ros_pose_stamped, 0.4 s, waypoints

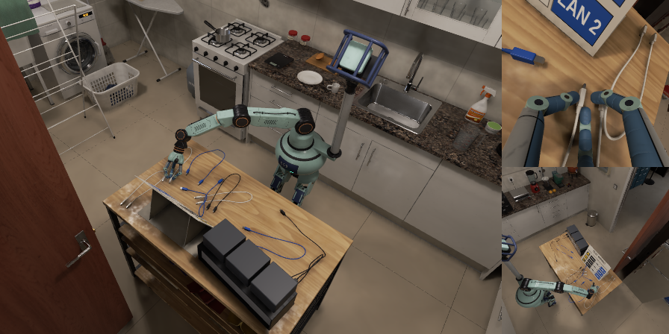R 646 -433 23, 64 17 -75, 23 -97 -2, 20, tips 0 -19 145, 15 9 145, -15 8 145. Base. Camera 1491 717 1574, -57 -40 -72, -62 78 6
pose: {position: {x: 0.6460, y: -0.4327, z: 0.0234}, orientation: {x: -0.929, y: -0.107, z: -0.350, w: 0.049}}
gripper: {position: 0.0196}
thumb: {thumb_x: 0.0000, thumb_y: -0.0188, thumb_z: 0.1450}
index: {index_x: 0.0152, index_y: 0.0089, index_z: 0.1446}
middle: {middle_x: -0.0148, middle_y: 0.0085, middle_z: 0.1448}
base: {forward: 0.0000, left: 0.0000, turn_left: 0.000}

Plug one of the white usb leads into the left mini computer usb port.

pose: {position: {x: 0.6460, y: -0.4327, z: 0.0204}, orientation: {x: -0.929, y: -0.106, z: -0.350, w: 0.049}}
gripper: {position: 0.0304}
thumb: {thumb_x: 0.0000, thumb_y: -0.0233, thumb_z: 0.1467}
index: {index_x: 0.0197, index_y: 0.0116, index_z: 0.1468}
middle: {middle_x: -0.0205, middle_y: 0.0114, middle_z: 0.1472}
base: {forward: 0.0000, left: 0.0003, turn_left: 0.000}
